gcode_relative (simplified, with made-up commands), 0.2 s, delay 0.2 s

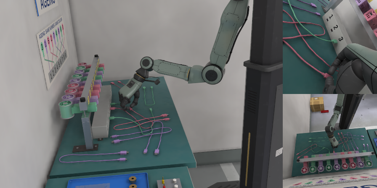R 471 380 17, 24 3 -97, -12 99 0, 0, tips 22 41 129, 24 67 131, 8 52 81, -13 49 73. Base. Camera -868 1088 713, 80 -47 -38, -53 -84 -7

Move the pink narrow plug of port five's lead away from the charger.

G91 G1 X-0.4 Y-0.2 Z0.2 A0.0 B0.0 C0.0 S0.3
M100 (middle) 0.0 1.1 -1.5
M100 (ring) 0.0 0.8 -1.8
